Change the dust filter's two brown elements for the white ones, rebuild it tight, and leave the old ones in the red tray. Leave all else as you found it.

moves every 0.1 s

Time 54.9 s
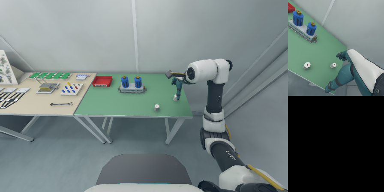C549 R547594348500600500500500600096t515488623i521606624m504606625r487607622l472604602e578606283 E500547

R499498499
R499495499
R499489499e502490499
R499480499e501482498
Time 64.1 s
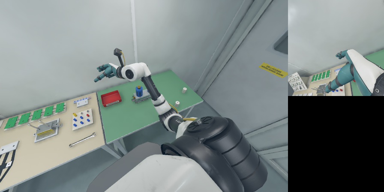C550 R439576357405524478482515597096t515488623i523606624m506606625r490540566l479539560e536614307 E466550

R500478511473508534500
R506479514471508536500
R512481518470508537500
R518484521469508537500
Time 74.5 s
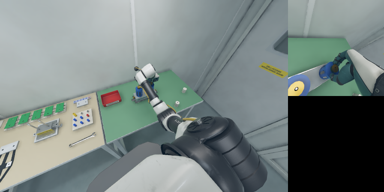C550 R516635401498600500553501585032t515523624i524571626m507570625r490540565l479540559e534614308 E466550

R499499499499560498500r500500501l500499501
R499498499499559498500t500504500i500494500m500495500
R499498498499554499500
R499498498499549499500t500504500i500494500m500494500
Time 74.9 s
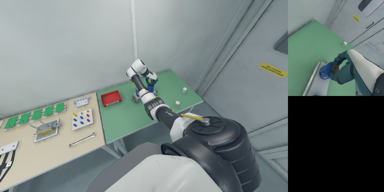C550 R516635401499600501598501521024t515527624i524565626m507566626r490540566l478539560e516602317 E466550

R500497498499535499500t500504500
R499497497t500504500i500498500m500499500
R499498497500492500500t501511497i499493498m499493497r500500499l501501499
R499498497500471501500t503527490i498484495m499485493r500500497l501501497
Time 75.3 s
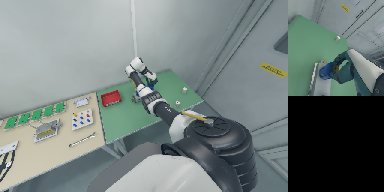C550 R516635401500600500600500510020t516529624i524564626m506565626r490540566l479539559e512595322 E466550

R500498497500458500500t504534485i497480492m499481491
R500498498500450500500t502529488i497483493m499484492r500500497l501500497
R500498498500444500500t501527490i497483494m499485494r500500497l501500498
R500497498500440500500t500523491i497486495m500487495l500500498
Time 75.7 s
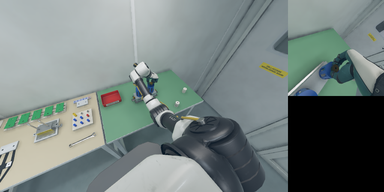C550 R516635401500600499567501574017t517531624i525563625m505563625r490540562l479540556e524610311 E466550

R500497498501439500500t500520493i497487496m501489496r500500497l500500498
R500498498501440500500t499516495i497489497m501491497l500500498
R500498498500440501500t498512496i498491497m500492497r500501497l500501498
R499498498500440501500t498509498i499492498m500493498r500501497l500501498
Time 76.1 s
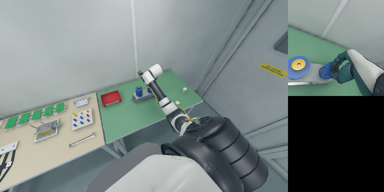C550 R516635401500600499488501599019t516530624i524564626m506564626r490541559l478540553e546614307 E466550

R500498497500441501500t498506498i499493498m500495498l500501498
R500498497500445501500t499509498i499493498m500494498r500501498l500501498
R500498497500449501500i498493498
R500498498500452501500t500511497i498492498m500492497r500501499
